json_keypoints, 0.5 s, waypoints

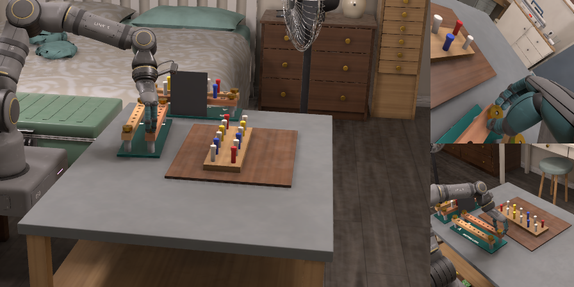R 434 92 80, 1 1 -100, 25 -97 -1, 25, tips 12 19 105, 18 56 105, 4 57 105. Base. Camera 835 -1588 662, -13 93 -34, 99 15 2
{"arm": {"points": [432.5, 90.6, 200.4, 428.1, 113.4, 80.6, 439.2, 69.7, 80.3], "thumb": [11.9, 18.9, 104.8], "index": [17.9, 55.8, 105.0], "middle": [3.6, 57.2, 105.0]}, "base": [0.0, 0.0, 0.000]}

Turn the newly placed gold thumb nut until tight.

{"arm": {"points": [431.2, 92.4, 199.0, 407.8, 96.6, 79.0, 455.4, 90.8, 79.1], "thumb": [12.7, 18.0, 104.8], "index": [17.9, 58.9, 105.0], "middle": [3.6, 59.0, 105.0]}, "base": [0.0, 0.1, 0.000]}
